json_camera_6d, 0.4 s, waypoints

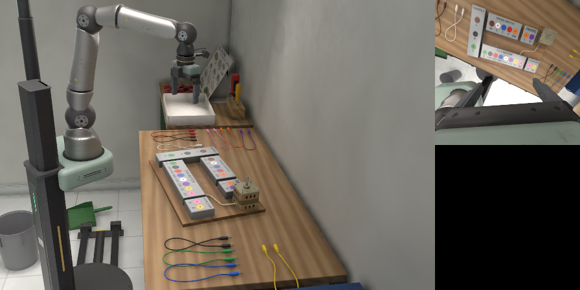R -119 -179 1602, -5 90 43, 68 35 -64, 110. Base. Camera 1805, 5 -90 -43
{"arm": {"position": [-0.119, -0.179, 1.602], "rotation": [0.730, -0.260, 0.633, 0.682, 0.346, -0.644], "gripper": 0.110}, "base": [0.000, 0.000, 0.000]}

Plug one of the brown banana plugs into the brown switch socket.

{"arm": {"position": [-0.120, -0.179, 1.602], "rotation": [0.730, -0.262, 0.631, 0.682, 0.347, -0.644], "gripper": 0.110}, "base": [0.004, 0.006, 0.133]}
